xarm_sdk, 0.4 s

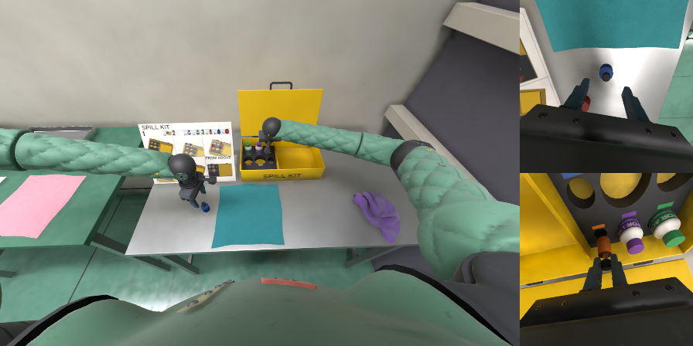R 851 -119 107, 54 -3 -84, 5 100 0, 16. L 523 214 107, 0 0 -100, -95 31 0, 59. Base. Head -5 52. Camera 140 -5 752, 61 -6 -79, -9 -100 0
right.set_servo_cartesian([850.8, -118.8, 106.7, -180.0, 32.5, 177.1])
right.set_gripper_position(127)
left.set_servo_cartesian([523.0, 214.1, 106.6, -179.9, -0.2, -108.2])
left.set_gripper_position(456)
base.move(0.0, 0.0, 0.0)
head.move(-5.2, 51.8)

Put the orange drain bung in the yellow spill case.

right.set_servo_cartesian([856.7, -121.8, 97.0, -179.9, 32.5, 177.1])
right.set_gripper_position(80)
left.set_servo_cartesian([522.9, 213.8, 106.8, -179.9, -0.2, -108.2])
